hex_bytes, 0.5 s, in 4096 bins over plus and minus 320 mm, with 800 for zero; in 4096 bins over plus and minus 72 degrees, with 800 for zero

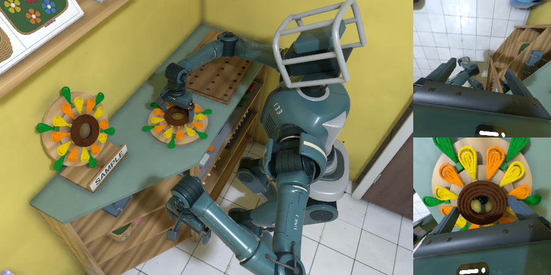R -90 989 912, -1 100 -1, -90 -1 43, 110. L -27 905 399, 0 100 1, -80 0 60, 110. Base. Camera 1840, 2 78 63, 100 -3 0

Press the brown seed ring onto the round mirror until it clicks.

804804755800800800000800800800800800800000800800800
